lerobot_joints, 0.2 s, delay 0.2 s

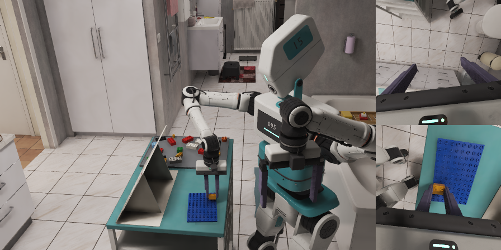R joints 101 32 -114 119 -90 70 24, 367 -116 44, 0 -1 -100, 87 -49 0, 30. L joints 149 54 -123 75 -63 115 -93, 420 421 399, 0 0 -100, -94 34 0, 128. Torso joints 386. Base. Camera 971 1015 1016, -37 -82 -44, -90 43 -6
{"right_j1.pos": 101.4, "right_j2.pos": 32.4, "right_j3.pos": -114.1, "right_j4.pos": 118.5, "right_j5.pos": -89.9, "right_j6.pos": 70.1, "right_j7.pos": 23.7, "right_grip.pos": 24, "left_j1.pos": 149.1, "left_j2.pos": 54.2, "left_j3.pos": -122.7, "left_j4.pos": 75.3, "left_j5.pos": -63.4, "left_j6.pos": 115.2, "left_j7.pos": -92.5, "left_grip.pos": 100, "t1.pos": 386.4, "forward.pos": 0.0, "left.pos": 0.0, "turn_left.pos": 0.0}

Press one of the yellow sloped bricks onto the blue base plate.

{"right_j1.pos": 100.4, "right_j2.pos": 31.5, "right_j3.pos": -114.2, "right_j4.pos": 117.6, "right_j5.pos": -90.6, "right_j6.pos": 69.5, "right_j7.pos": 22.8, "right_grip.pos": 0, "left_j1.pos": 149.1, "left_j2.pos": 54.2, "left_j3.pos": -122.7, "left_j4.pos": 75.3, "left_j5.pos": -63.4, "left_j6.pos": 115.2, "left_j7.pos": -92.5, "left_grip.pos": 100, "t1.pos": 386.4, "forward.pos": 0.0, "left.pos": 0.0, "turn_left.pos": 0.0}
